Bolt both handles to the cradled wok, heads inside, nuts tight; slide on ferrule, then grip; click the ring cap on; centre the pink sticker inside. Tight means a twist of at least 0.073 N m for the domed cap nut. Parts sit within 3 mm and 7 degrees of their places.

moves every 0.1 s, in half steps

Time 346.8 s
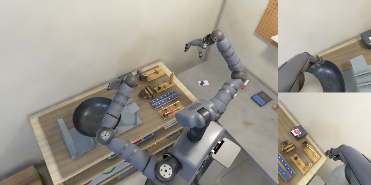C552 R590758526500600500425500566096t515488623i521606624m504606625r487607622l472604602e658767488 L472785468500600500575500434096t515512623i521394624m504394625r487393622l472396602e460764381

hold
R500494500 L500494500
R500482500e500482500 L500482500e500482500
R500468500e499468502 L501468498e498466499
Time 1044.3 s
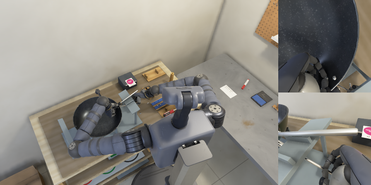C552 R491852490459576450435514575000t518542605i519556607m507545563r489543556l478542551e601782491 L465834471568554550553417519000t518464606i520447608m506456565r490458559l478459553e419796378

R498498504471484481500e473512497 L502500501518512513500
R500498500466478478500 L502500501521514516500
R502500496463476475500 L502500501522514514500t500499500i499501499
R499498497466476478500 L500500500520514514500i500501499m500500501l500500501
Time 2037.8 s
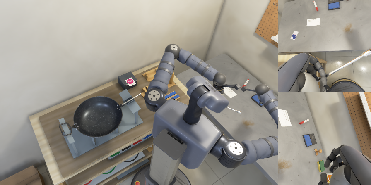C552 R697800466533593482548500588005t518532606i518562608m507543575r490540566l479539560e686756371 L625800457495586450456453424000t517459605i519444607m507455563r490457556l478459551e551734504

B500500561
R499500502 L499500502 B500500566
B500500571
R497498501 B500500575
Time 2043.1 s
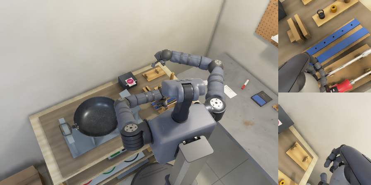C552 R543799548531593520446500584005t518532606i518562608m507543575r490540566l479539560e619756494 L553860489538587468544453423000t517459605i519444607m507455563r490457556l478459551e476789446

L498516499e506526487
L500514500e504524486
L500512500e505520489
L500508500e504516491
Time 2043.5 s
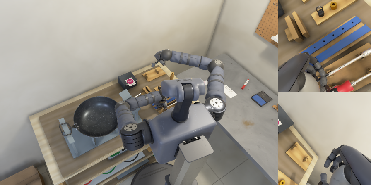C552 R543799548531593520446500584005t518532606i518562608m507543575r490540566l479539560e619756494 L553863489538587468544453423000t517459605i519444607m507455563r490457556l478459551e477795443

L500506500e504516491
L500504500e503514493
L501504498e502510495
hold
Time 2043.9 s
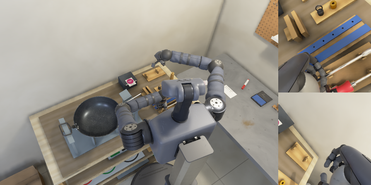C552 R543800548531593520446500584005t518532606i518562608m507543575r490540566l479539560e619756494 L553864489538587468543453423000t517459605i519444607m507455563r490457556l478459551e478797441

hold
hold
L500502500t501489494i504519486
Lt500499500i500501500
Lt500501500i500498500
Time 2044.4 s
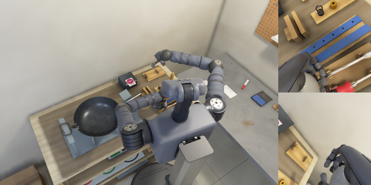C552 R543799548531593520446500584005t518532606i518562608m507543575r490540566l479539560e619756494 L553864489538587469544453423000t517460605i519445607m507455563r490457556l478459551e478797441

L501502498t500502500i499496500
Lt500503500
hold
Li500499500
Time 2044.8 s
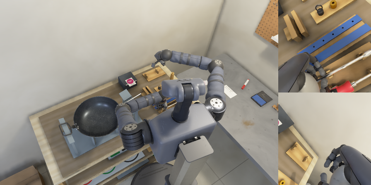C552 R543800548531593520446500584005t518532606i518562608m507543575r490540566l479539560e619756494 L553865489538587468544453423000t517463605i518441607m507455563r490457556l478459551e478798441

hold
Lt501501500i500499500m500501505r500502503l500501501
Lt501502501m500502507r500501503l501502505
Lt501503501i500499501m499502508r500502507l500501504
Lm499500506l500501503
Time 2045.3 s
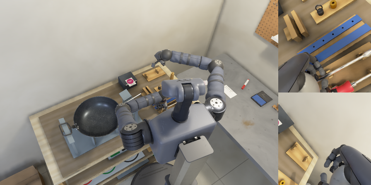C552 R543799548531593520446500584005t518532606i518562608m507543575r490540566l479539560e619756494 L553865489538587468543453423001t518465606i518440607m507457570r490459560l478460555e478798441

Lr500500504l500500502
Lr500500502
Lm500500502r500500502l501500502
hold
Ll501500502
Lr500500501
hold
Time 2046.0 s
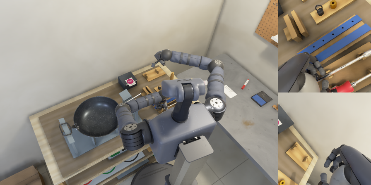C552 R543799548531593520446500584005t518532606i518562608m507543575r490540566l479539560e619756494 L553864489538587468543453423003t518467606i518440608m506457574r490459566l479461559e478798441

Rt500499501i500501502
Rt500492509i499510511m499501511
Rt501478517i499524517m498510531
Rt500466516i504537513m499538546
Rt498468508i504531504m501559537
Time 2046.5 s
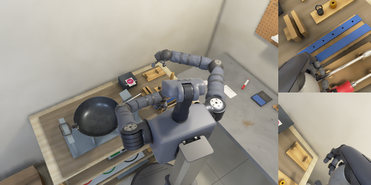C552 R543800548531593520446500584045t518511623i518588625m505554608r490540566l479539560e619756494 L553864489538587468543453423003t518467606i518440608m506457574r490459566l479461559e478798441

Rt498479500i506517499m502551517
Rt498490498
Rt499495499i502502500m500510500
Rt499497499i501501500m500503500
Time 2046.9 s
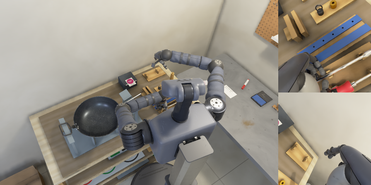C552 R543800548531593520446500584096t515489623i523605624m506605625r490540566l479539560e619756494 L553864489538587468543453423003t518467606i518440608m506457574r490459566l479461559e478798441

hold
hold
Rt500510502i500492501m500492500
Rt500516502i500488501m500488500 L497496501
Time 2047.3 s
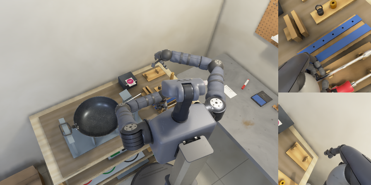C552 R543800548531593520446500584096t515489623i524603625m506604625r490540566l479539560e619756494 L553864489538587468543453423003t518467606i518440608m506457574r490459566l479461559e478798441

R501510498t500514501i500489500m500488500 L497492503
R503524497i500494499m500488500 L493486506
R505540498t500505500i500492499m500488500 L490476508
R506550496t500500498i500489500m500488500 L483466512
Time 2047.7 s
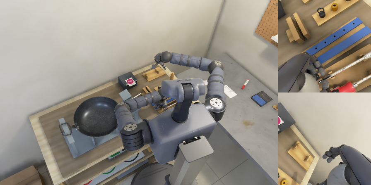C552 R544804547531593520446500584068t515506626i524590626m506588625r490540566l479539560e620758494 L551861490538587469543453423003t518467606i518440608m506457574r490459566l479461559e476796442

R506554496500502500500t500501498i500489500m500488500 L480452515
R506554496t500508499i500488500m500489500 L475440513501500503500
R506554496t500511500i500490500m500495500 L462416501507496510500e465456515
R507554494t500511500i500495500m500496500 L452396485512492517500e454444514
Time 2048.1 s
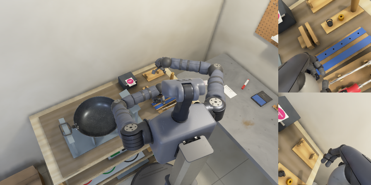C552 R545816547531593520447500585048t515512624i524575626m506574625r490540566l479539560e621764493 L545848493536589471546456423003t518467606i518440608m506457574r490459566l479461559e470790444

R507552494500502500500t500501500 L438386477516486518500e444442508
R507554494t500504499i500496499m500495499r500500499l500500499 L425386473519480517500
R506554496t500504500i500499500m500499500r500500501l501500500e502516496 L409392472522474514500
R506552496e500518496 L399402472524468511500
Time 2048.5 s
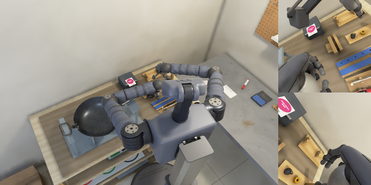C552 R547828546532593519447500585038t515518624i524571625m506571625r490540566l479539559e621768492 L529824488528596489561474426003t518467606i518440608m506457574r490459566l479461559e457778443

R506552496t500501500i500500501r500500501e498522495 L386416471525460503500e412448462
R506554496500502500500t500506499i500497499m500498499r500500499l500500499 L379432467526456496500
R507550499t500502500i500500499m500501500r500500499l499500500 L370450463524454491500
R509546500i500501500 L365468459524452487500
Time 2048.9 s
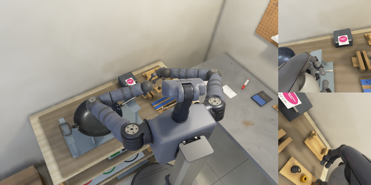C552 R548840545532593519448500586033t515522624i524570625m506571625r490540566l479539559e620773491 L503809482528594516582485444003t518467606i518440608m506457574r490459566l479461559e436771431

R512544503 L363488454524450480500e404508373
R515540507l501500500 L365506450520452474500e409508347
R513530506 L371526442517456468500e423502325
R508520506 L381542438514460465500e442488316
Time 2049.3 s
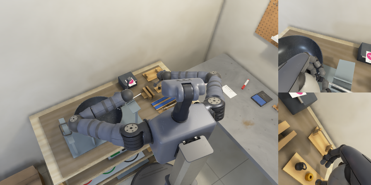C552 R551848546532593519448500585036t515521624i524572626m506572625r490540566l479539559e621777490 L474809472535584542593475473003t518467606i518440608m506457574r490459566l479461559e417773398

R505512502 L406542445508470468500
L436532456504480476500
L469518477501488487500
hold
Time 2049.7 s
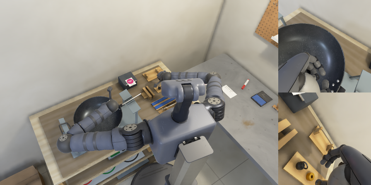C552 R551850547532593519448500585036t515521624i524572626m506572625r490540566l479539559e621778490 L460816463542575552590459487003t518467606i518440608m506457574r490459566l479461559e412768373

hold
hold
hold
hold
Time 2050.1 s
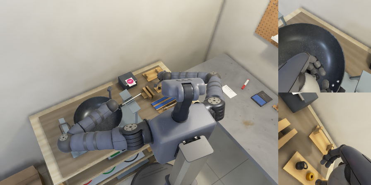C552 R552850547532593519448500585036t515521624i524572626m506572625r490540566l479539559e621778490 L460816463541575552590459488003t518467606i518440608m506457574r490459566l479461559e412768373

R498498499
hold
L500500500
hold
hold
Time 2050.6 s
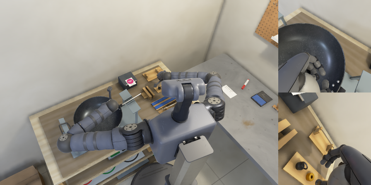C552 R551850547532593519448500585036t515521624i524572626m506572625r490540566l479539559e621778490 L460816463541575552590459488003t518467606i518440608m506457574r490459566l479461559e412768373

Lt503499501i499497502m500500501
Lt524487502i498480509m500499514r500501504l500500501
Lt541471495i499448507m498470545r499491534l500501514
Lt542455482i505434495m496418543r494449554l492480540
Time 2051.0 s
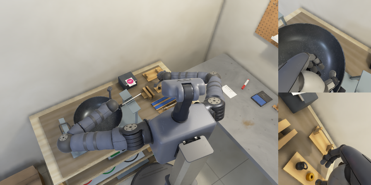C552 R551850547532593519448500585036t515521624i524572626m506572625r490540566l479539559e621778490 L460816463541575552590459488010t551449607i516403619m504444609r489459589l479462568e412768373

Lt522448470i507441480m499399514r493405531l481438538
Lt496454469i509468481m501425486r494412500l480423513
Li506488489m502469482l486441488
Lt493490492i502501501m501494494r500487491l497480490
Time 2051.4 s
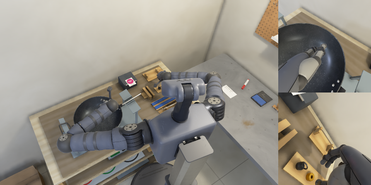C552 R551850547532593519448500585036t515521624i524572626m506572625r490540566l479539559e621778490 L460816463541575552590459488026t558397573i526358599m504353608r483363605l458384592e412768373

Lt497507505i494523519m499519511r501506504l499495496
Lt495523513i491555529m499567516r502545516l502518510
Lt484537513i492580522m501596484r505586496l512558506
R500498500 Lt473545503i497565508m503577457r506583459l518572481
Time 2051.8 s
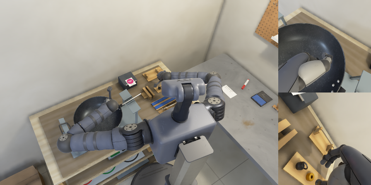C552 R551850547532593519448500585036t515521624i524572626m506572625r490540566l479539559e621778490 L460816463541575552590459488000t546424587i516424629m504439611r486433613l466425603e412768373

Lt472538496i500537498m503535457r506548451l514554458
Lt482521494i501512498l510519463
Lt492509497i500504499m500502493l503503483
Lt498503499i500503499m500500495r500500494l501500495
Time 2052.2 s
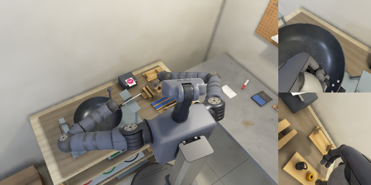C552 R551849547532593519448500585036t515521624i524572626m506572625r490540566l479539559e621778490 L460816463541575552590459488000t524453581i516447626m506457577r490460570l478461561e412768373

R502506501 Lt497503499m500500496
R507518503 Li501504499
R513534506
R517548510
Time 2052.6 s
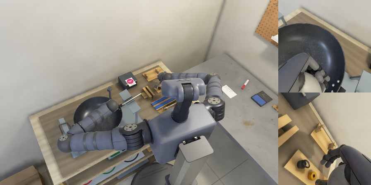C552 R553854548532593519448500586036t515521624i524572626m506572625r490540566l479539559e621779489 L460816463541575552590459488000t521456581i517451625m506456574r490460566l478461560e412768373

R517550510
R515540507
R511530505503500499500
R509526504
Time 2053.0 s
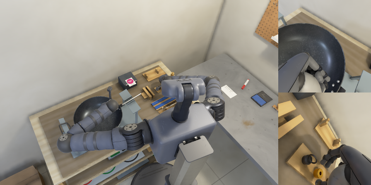C552 R556863550532593520448500586036t515521624i524572626m506572625r490540566l479539559e620783488 L460816463541575552590459488000t521456581i517452625m506456574r490460566l478461560e412768373

R507522503e496504500
R505514504
R503508503
hold
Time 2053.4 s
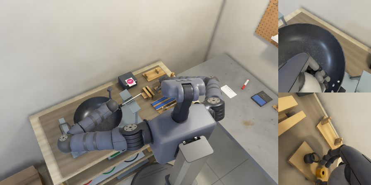C552 R557865550532593520448499585035t515521624i523571625m506572625r490540566l479539559e619784488 L460816463541575552590459488000t521456581i517452625m506456574r490460566l478461560e412768373

hold
R504506500498500499500i501502500
hold
hold
Rt500505500i500497500m500495500
